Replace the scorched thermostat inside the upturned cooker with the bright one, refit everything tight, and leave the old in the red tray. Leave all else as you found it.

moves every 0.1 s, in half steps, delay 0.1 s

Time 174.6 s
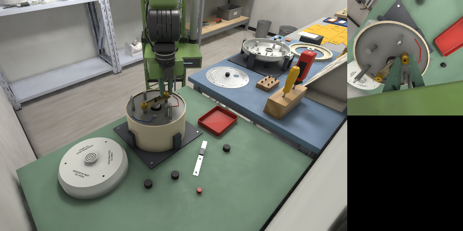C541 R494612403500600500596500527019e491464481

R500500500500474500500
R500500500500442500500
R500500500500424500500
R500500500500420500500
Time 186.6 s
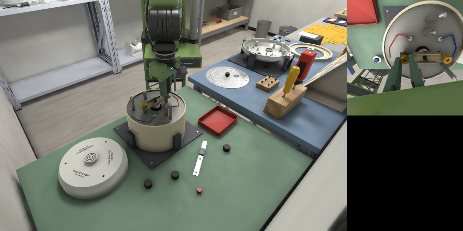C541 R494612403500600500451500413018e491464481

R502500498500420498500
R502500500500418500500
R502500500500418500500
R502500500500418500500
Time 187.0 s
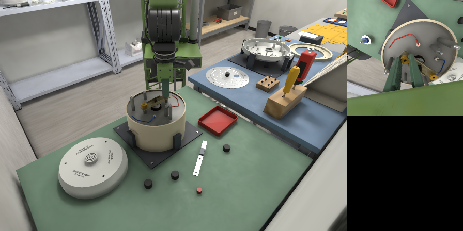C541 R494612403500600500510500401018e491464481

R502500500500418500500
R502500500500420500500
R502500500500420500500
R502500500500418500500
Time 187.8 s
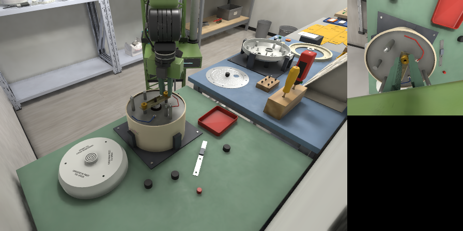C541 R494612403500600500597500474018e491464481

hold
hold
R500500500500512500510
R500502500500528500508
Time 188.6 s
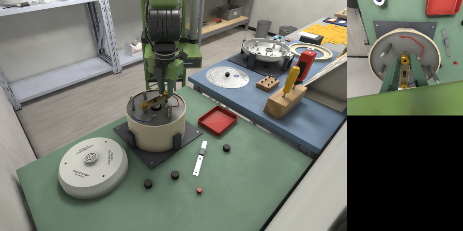C541 R494612403500600500580500439026e491464481

R500500500500582500500
R500500500500582500500
R500500500500582500500
R500500500500582500500
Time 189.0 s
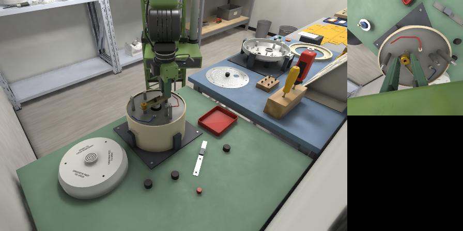C541 R494612403500600500529500404026e491464481

R500500500500582500500
R500500500500582500500
R500500500500582500500
R500500500500582500500
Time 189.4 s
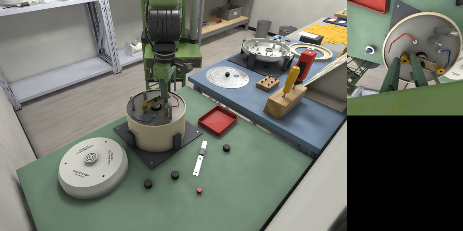C541 R494612403500600500468500405026e491464481

R500500500500582500500
R500500500500582500500
R500500500500582500500
R500500500500580500500
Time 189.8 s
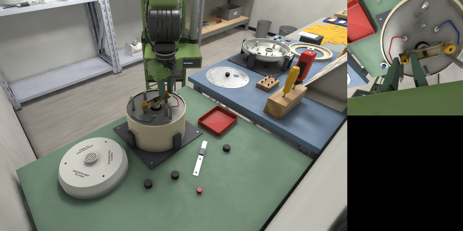C541 R494612403500600500418500442026e491464481

R500500500500580500500
R500500500500580500500
R500500500500580500500
R500500500500578500500
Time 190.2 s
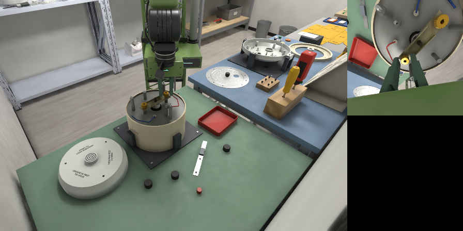C541 R494612403500600500400500499026e491464481

R500500500500578500500
R500500500500580500500
R500500500500580500500
R500500500500578500500
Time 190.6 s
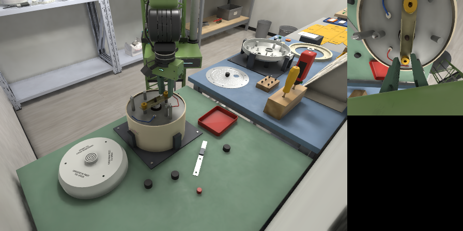C541 R494612403500600500417500556026e491464481

R500500500498578500500
R500500500498578500500
R500500500500580500500
R500500500500582500500
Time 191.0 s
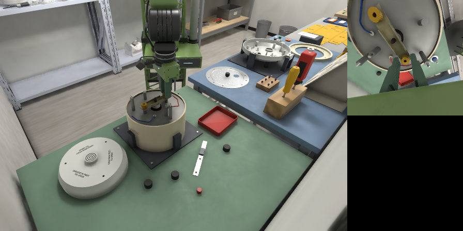C541 R494612403500600500463500593026e491464481

R500500500500582500500
R500500500500582500500
R500502500500582500500
R500500500500582500500
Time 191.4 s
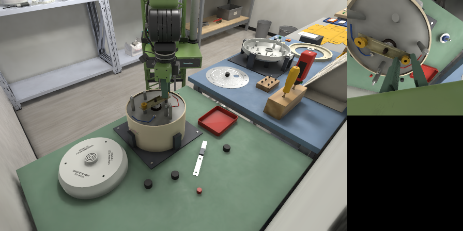C541 R494612403500600500525500597026e491464481

R500500500500582500500
R500500500500582500500
R500500500500582500500
R500500500500582500500
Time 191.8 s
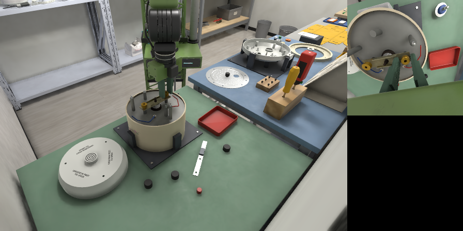C541 R494612403500600500577500564026e491464481

R500500500500572500500
R500500500500540500500
R500500500500512500500
hold
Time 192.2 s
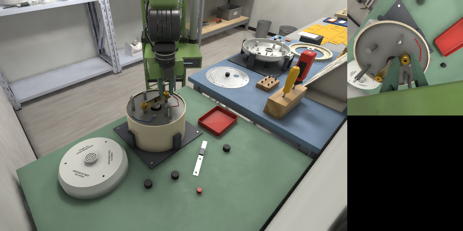C541 R494612403500600500596500528026e491464481

hold
R500500500500500500484
hold
hold
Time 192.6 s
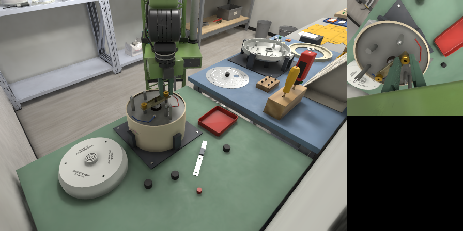C541 R494612403500600500596500527019e491464481

hold
hold
hold
R500500500500488500500
R500500500500458500500
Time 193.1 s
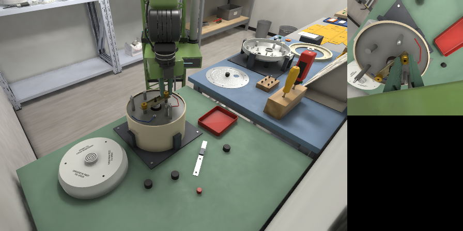C541 R494612403500600500596500527017e491464481

R500500500500432500500
R500500500500420500500
R500500500500418500500
R500500500500420500500
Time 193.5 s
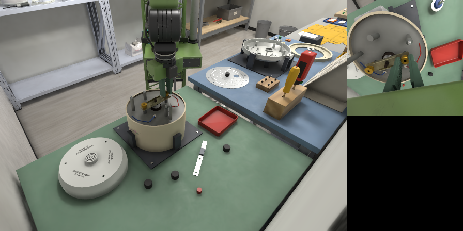C541 R494612403500600500575500566017e491464481

R500500500500420500500
R500500500500418500500
R500500500500418500500
R500500498500420500500
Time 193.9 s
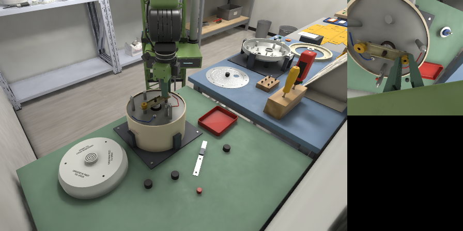C541 R494612403500600500523500597017e492464481

R500500498500420500500
R500500498500418500500
R500500498500418500500
R500500498500418500500
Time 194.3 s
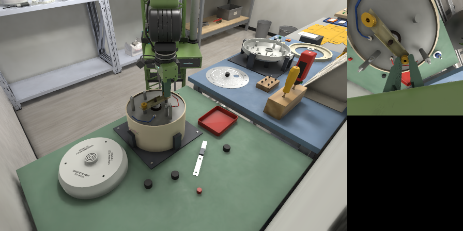C541 R494612403500600500462500593017e492464481

R500500498500418500500
R500500498500420500500
R500500498500420500500
R500500498500418500500
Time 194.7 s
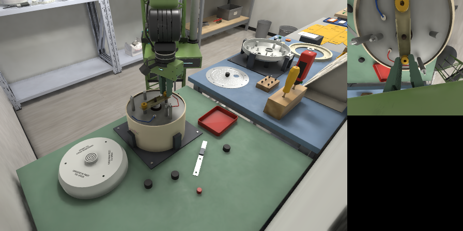C541 R494612403500600500416500554017e491464481

R500500498500418500500
R500500498500420500500
R500500498500420500500
R500500498500418500500
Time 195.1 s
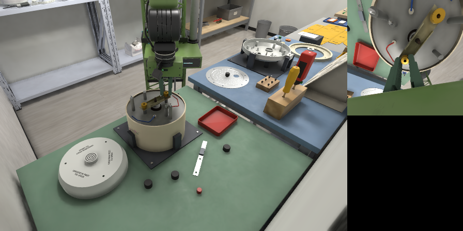C541 R494612403500600500400500495017e491464481

R500500498500418500500
R502500498500420500500
R502500498500420500500
R502500498500418500500
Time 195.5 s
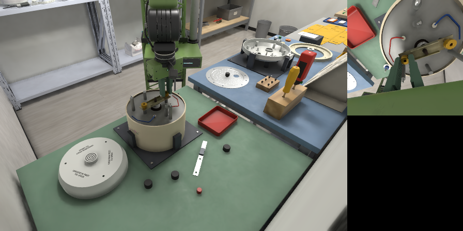C541 R494612403500600500421500438017e491464481

R502500498500418500500
R502500498500418500500
R502500498500418500500
R502500498500420500500
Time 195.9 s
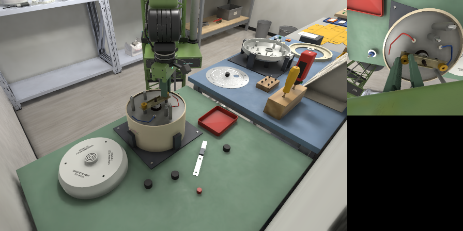C541 R494612403500600500472500404017e491464481

R502500500500420500500
R502500500500418500500
R502500500500418500500
R502500500500420498500
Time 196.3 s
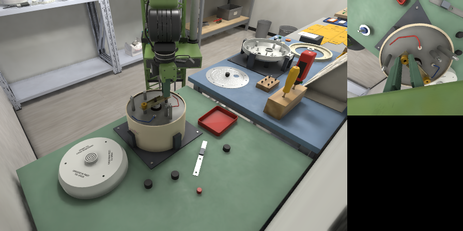C541 R494612403500600500533500406017e491464481

R502500500500420498500
R502500500500418500500
R502500500500418500500
R502500500500420500500
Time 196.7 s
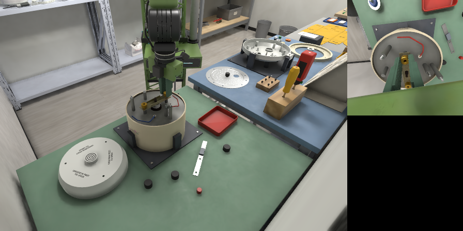C541 R494612403500600500582500442017e491464481

R500500500500444500500
R500500500500476500500
hold
hold
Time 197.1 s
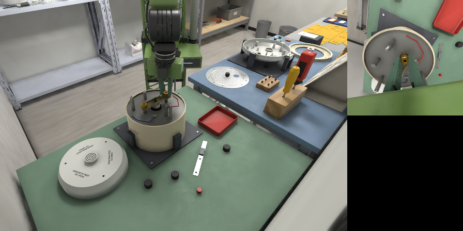C541 R494612403500600500598500479017e491464481

R500500500500512500510
R500500500500528500508
R500500500500550500500
R500500500500570500500
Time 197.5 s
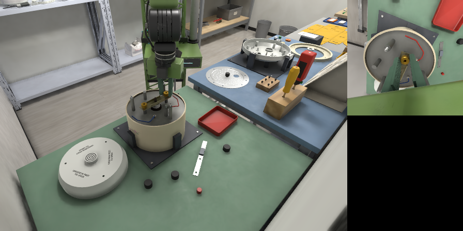C541 R494612403500600500595500470027e491464481

R500500500500578500500
R500500500500580500500
R500500500500580500500
R500500500500580500500
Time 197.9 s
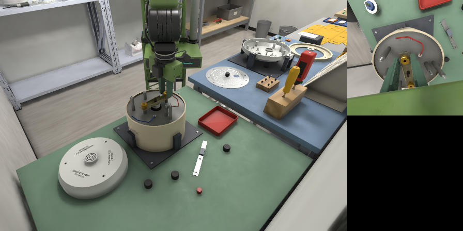C541 R494612403500600500565500424025e491464481

R500500500500580500500
R500500500500580500500
R500500500500580500500
R500500502500580500500
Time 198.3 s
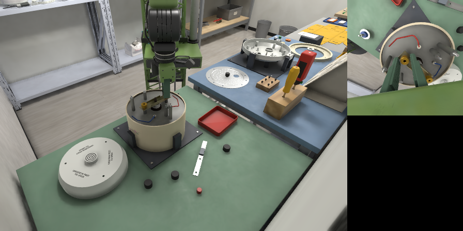C541 R494612403500600500509500400025e491464481

R500500502500580500500
R500500500500580500500
R500500498500580500500
R500500500500580500500
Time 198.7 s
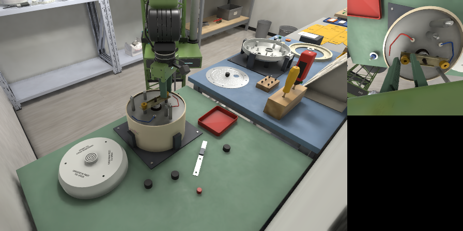C541 R494612403500600500451500413025e491464481

R500500500500580500500
R500500500500580500500
R500500500500580500500
R500500500500580500500
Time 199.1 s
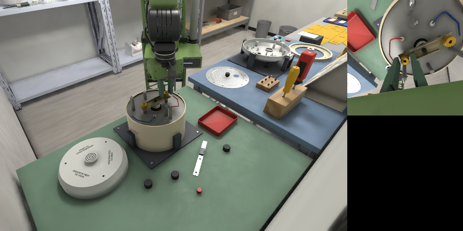C541 R494612403500600500410500457025e491464481

R500500500500580500500
R500500500500580500500
R500500500500580500500
R500500500500566500500
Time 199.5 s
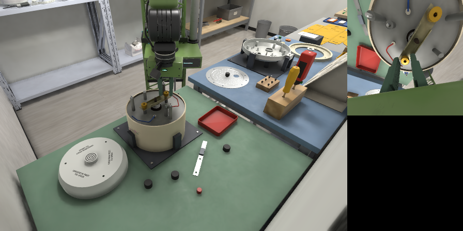C541 R494612403500600500401500517025e491464481

R500500500500534500500
hold
hold
R500500500500500500484
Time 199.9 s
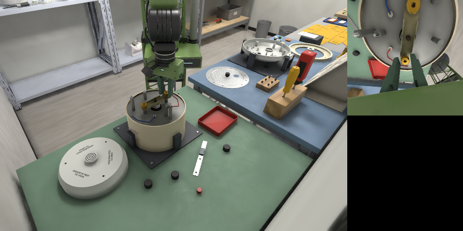C541 R494612403500600500411500546025e491464481

hold
hold
hold
hold
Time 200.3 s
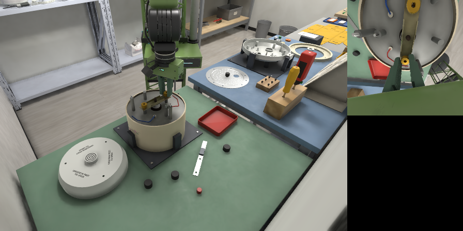C541 R494612403500600500411500546019e491464481

hold
R500500500500496500500
R500500500500468500500
R500500500500438500500
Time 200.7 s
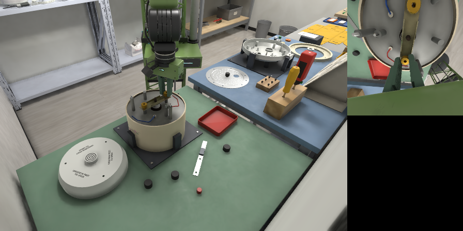C541 R494612403500600500410500545018e491464481

R500500500500424500500
R500500500500422500500
R500500500500420500500
R500500500500420500500
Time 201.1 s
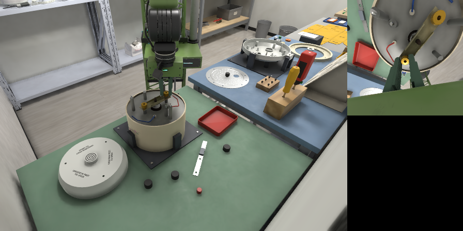C541 R494612403500600500400500494018e491464481

R500500500500420500500
R500500500500420500500
R500500500500422500500
R500500500500422500500
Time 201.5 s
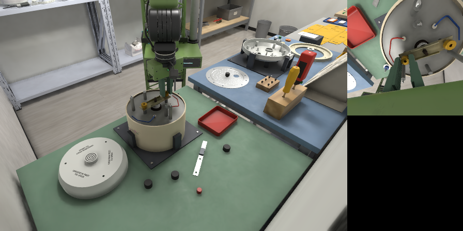C541 R494612403500600500422500438018e491464481

R500500500500420500500
R500500500500420500500
R500500500500420500500
R500500500500420500500
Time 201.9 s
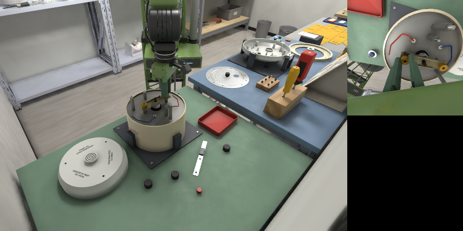C541 R494612403500600500471500404018e491464481

R500500500500420500500
R500500500500422500500
R500498500500422500500
R500498500500420500500
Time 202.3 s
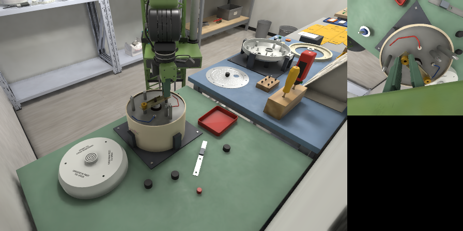C541 R494612403500600500530500405018e491464481

R500496500500420500500
R500496500500420500500
R500496500500420500500
R500498500500422500500
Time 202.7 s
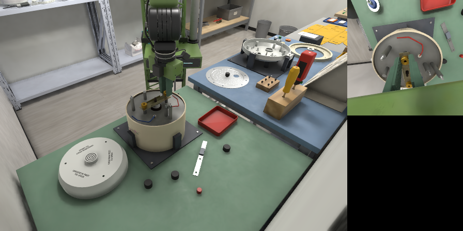C541 R494611403500600500579500439018e491463482

R500498500500436500500
R500498500500468500500
R500500500500492500500
hold
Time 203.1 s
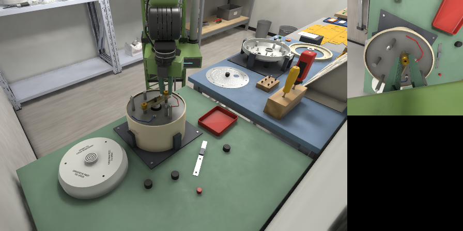C541 R494611403500600500598500479018e491463482

hold
R500476500
R499454494500504500500
R503446468500524500500
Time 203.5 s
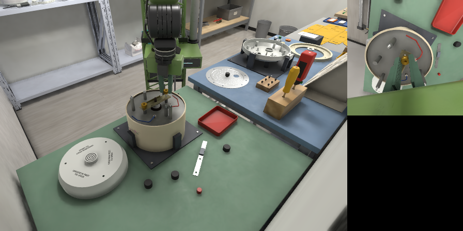C541 R494607403500600500598500479018e491463483

R506458435500546500500
R507478409500564500500
R508492397500576500500
R511502388500580500500
